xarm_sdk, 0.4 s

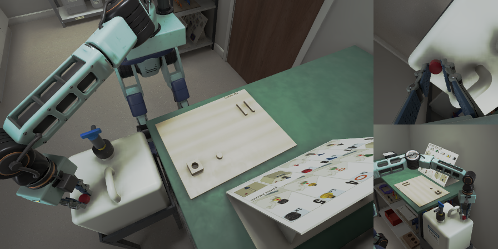R 570 -373 29, -1 0 -100, -82 57 1, 25. Base. Camera 843 -145 597, -54 21 -81, 41 91 -3
arm.set_servo_cartesian([570.2, -373.1, 28.7, 179.6, 0.0, -124.5])
arm.set_gripper_position(154)
base.move(0.0, 0.0, 0.0)

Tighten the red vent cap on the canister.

arm.set_servo_cartesian([570.2, -373.1, 28.7, 179.9, -0.3, -146.5])
arm.set_gripper_position(0)
base.move(0.0, -0.2, 0.0)
